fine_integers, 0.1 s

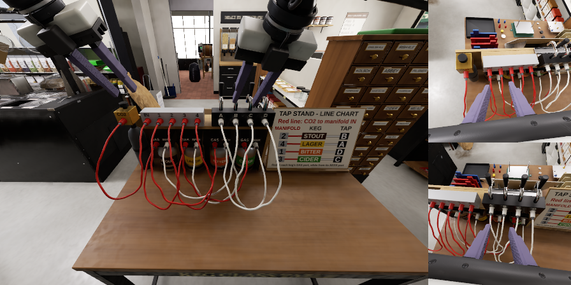R 540 -86 410, 52 14 -84, 0 -99 -16, 45. L 563 250 430, 45 -21 -87, -1 -97 23, 45. Base. Head 0 35. Camera 158 0 534, 82 0 -57, 0 -100 0
53976,-8562,41037,-28739,610,-8008,4473,56288,25033,43008,28313,609,6748,4512,0,0,0,2,6112

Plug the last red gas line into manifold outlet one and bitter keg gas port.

56777,-11093,43387,-28844,697,-6552,4473,57634,25316,44035,28629,627,6165,4512,-8,-2,1,5,6112
